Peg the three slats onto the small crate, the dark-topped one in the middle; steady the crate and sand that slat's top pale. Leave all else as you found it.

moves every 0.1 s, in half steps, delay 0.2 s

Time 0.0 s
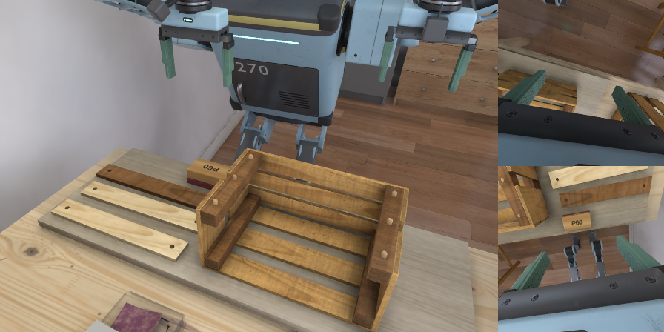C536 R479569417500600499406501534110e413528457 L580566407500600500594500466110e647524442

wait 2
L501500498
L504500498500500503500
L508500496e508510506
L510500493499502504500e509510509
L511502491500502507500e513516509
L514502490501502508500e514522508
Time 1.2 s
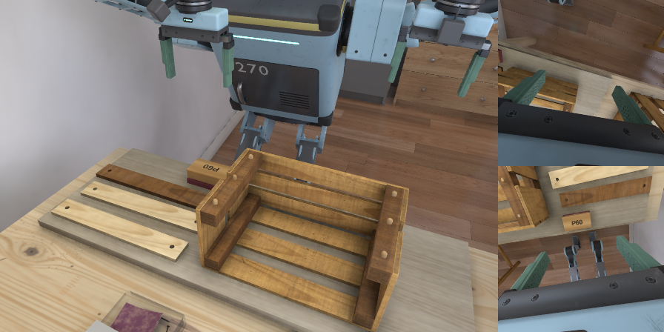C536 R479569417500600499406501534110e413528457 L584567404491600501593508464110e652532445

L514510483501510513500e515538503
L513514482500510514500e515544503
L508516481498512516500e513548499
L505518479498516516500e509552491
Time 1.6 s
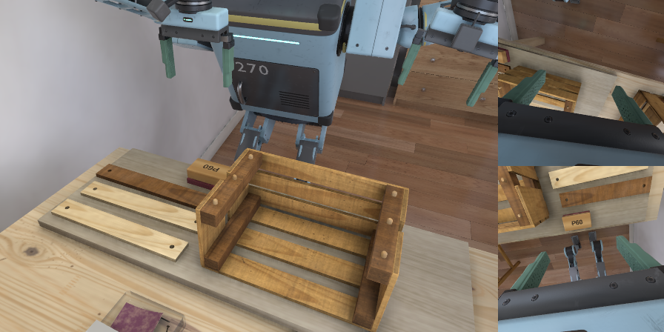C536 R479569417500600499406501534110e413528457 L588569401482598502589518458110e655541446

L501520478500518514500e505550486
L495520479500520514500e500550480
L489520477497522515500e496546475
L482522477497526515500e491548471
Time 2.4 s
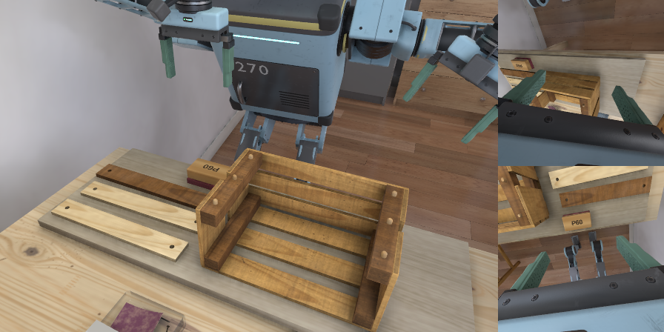C536 R479569417500600499406501534110e413528457 L584578391461592508565534432110e654562436

L450512477493536507500e467520449
L449510478489536505500e465512450
L448508480489536502500e462504450
L448504483488536499500e461496452
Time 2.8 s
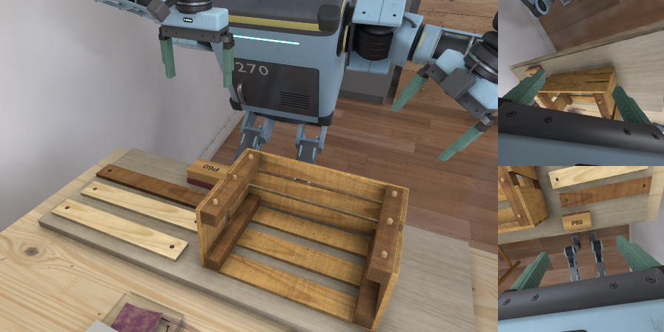C536 R479569417500600499406501534110e413528457 L574582386458590515542533415110e646567424

L447500484487536498500e458488452
L450498484486536495500e455484453
L453496486487536493500e456472459
L455494487486532492500e457466464
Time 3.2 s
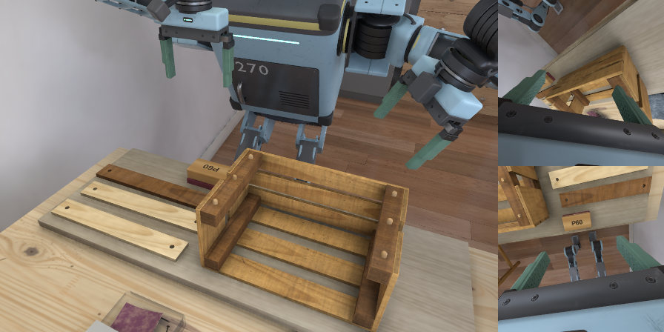C536 R479569417500600499406501534110e413528457 L563583382464592517516525404110e637565413

L459494488484530491500e457464467
L465492487485530490500e459462471
L469490488487528488500e461460475
Re500500500 L474488489487524488500e464460482
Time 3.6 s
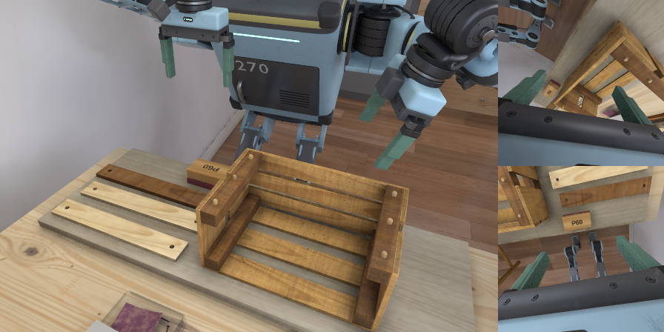C536 R479570417500600499406501534110e413528457 L553581379475595516493514401110e627557406

Re501502498 L478488489487522488500e469462485
L481488489487520488500e471462489
L485488490488518489500e471460492
L490488490491516489500e476464495
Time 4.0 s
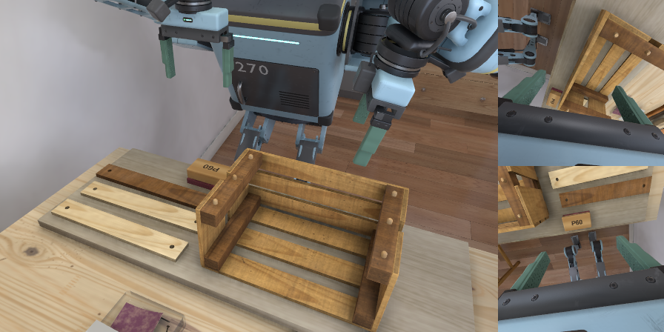C536 R479569417500600499406501534110e413528457 L548579376486599510475506403110e620548402

L491488491491514489500e478468496
L494490491491510491500e482476497
L495490494493508493500e486476500
L496492495495506494500e490482500
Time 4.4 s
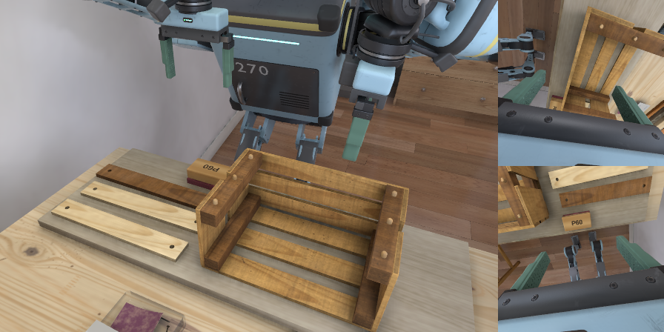C536 R479569417500600499406501534110e413528457 L545576374496600504464502407110e615541401

L498496496496504495500e493490500
L500498497
hold
hold
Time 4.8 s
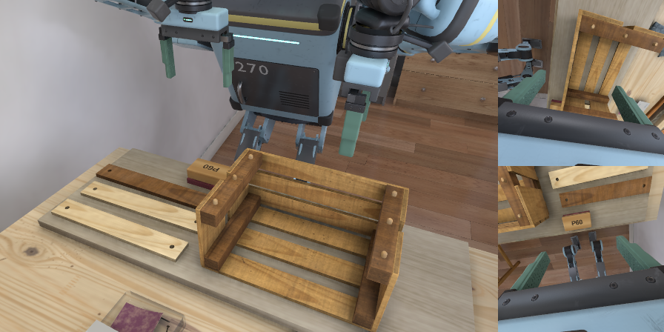C536 R479569417500600499406501534110e413528457 L545575373500600500461500408110e614538401

hold
B502502500
B507507500
B515515500
B522523500
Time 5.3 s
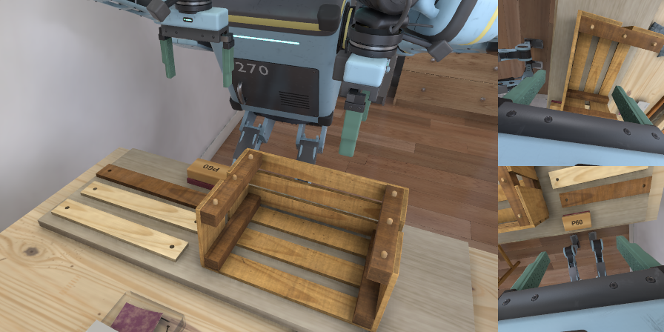C536 R479569417500600499406501534110e414528455 L545574372500600500461500408110e614538400

B527528500
B529530500
B527528500
B523523500
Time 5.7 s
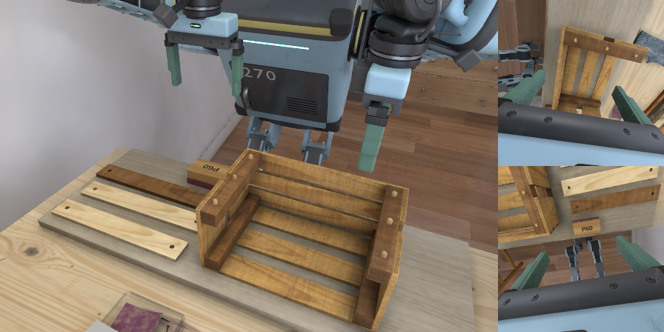C536 R486569403500600499406501534110e421528441 L552574359500600500461500408110e621538385

B516517500
B508509500
hold
hold
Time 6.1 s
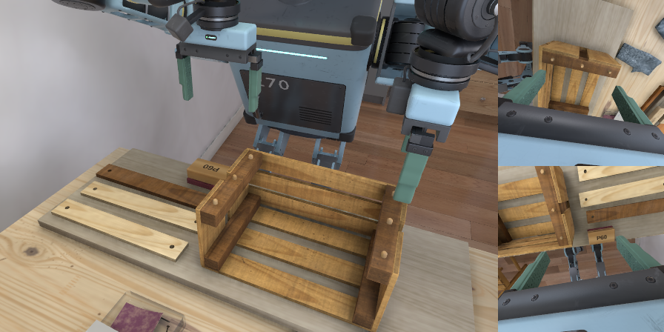C536 R492570391500600499406500534110e426528431 L557575347500600501461501408110e626538375

hold
hold
hold
hold
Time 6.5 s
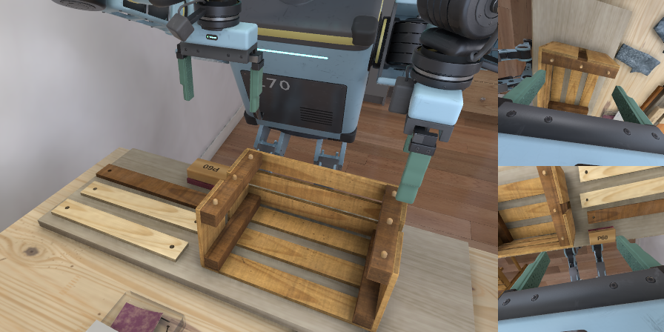C536 R491569392500600499406501534110e426528431 L557574348500600500461500408110e626538376

hold
R511502508503506490460 L497500500500500500465
R526504519508514479460 L497500498
R539504528513520468460 L497500498
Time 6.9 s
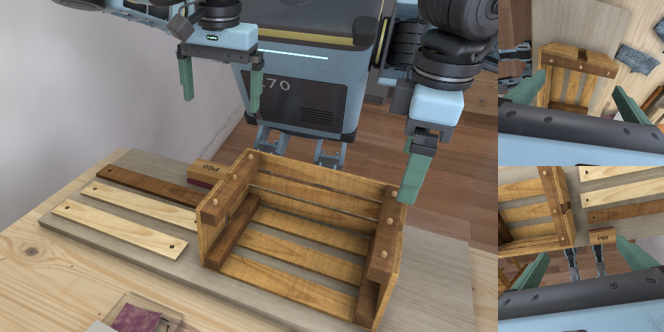C536 R492569392501600499406501534110e425529431 L557574347500600500461500408109e626538376

R556498535518526458465
R572482540523534448500
R582466539530540438500e470540511
R585444532537546431500e467542516
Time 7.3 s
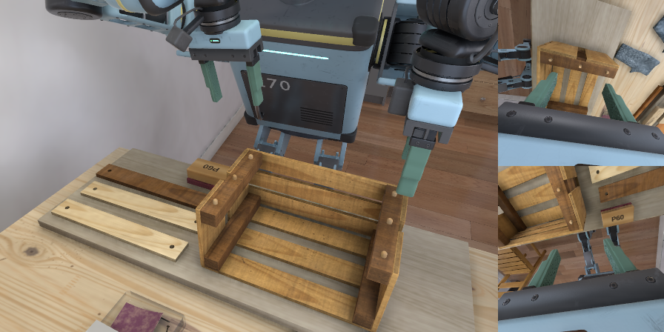C536 R502569399529595508417521551059e420536432 L557574347500600500461500408075e626538375

R581426521543548430500e471544513
R568412502547552431500e472542515
R552404483551556433500e472536519
R533404464552556434500e475526521
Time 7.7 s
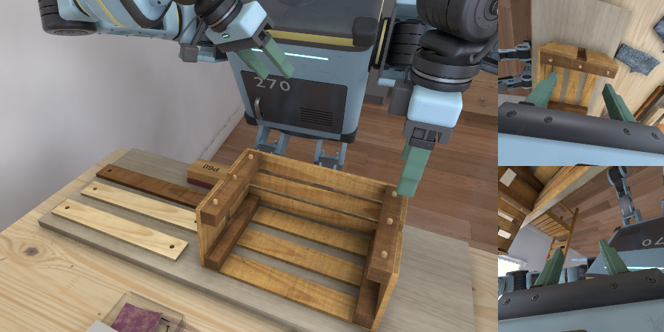C536 R520556405575565513456534583058e414544435 L557574347500600500461500408075e626538375

R514406446554558438500e476518523
R491416430556560442500e477504528
R471430417557560445500e475482539
R451450411560562447500
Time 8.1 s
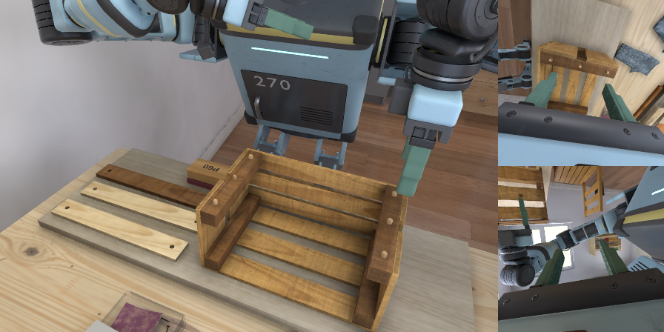C536 R525535396597521492507504600058e409547440 L557574347500600500461500408075e626538375

R433468408561562450500
R419494410561562455500
R405518412565562458500
R392544425565564461500
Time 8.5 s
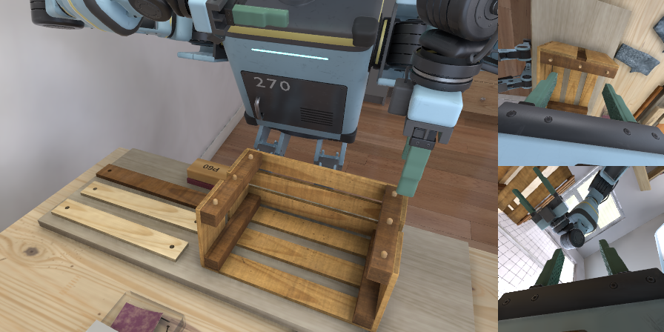C536 R514526376588497452541451577058e405535452 L557574347500600500461500408075e626539375

R387564438564562465500
R403564460553550474500e521434540
R425560481542538483500e510470524
R440556491535530488500e500492514
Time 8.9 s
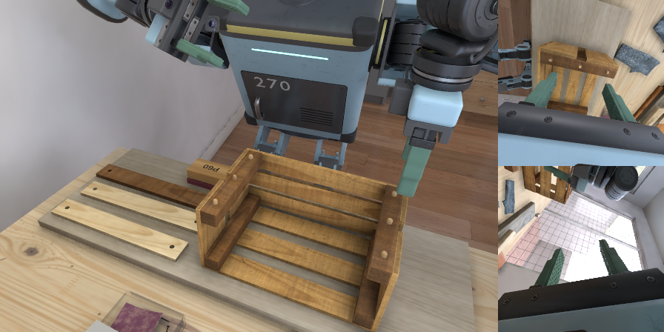C536 R491536361558508419544413523058e408518463 L557574347500600500461500408075e626538375

R443556494534528490500e496500509
R437566502538532488500e492506511
R430584516547538487500e490510515
R424592524552540486500e488512513
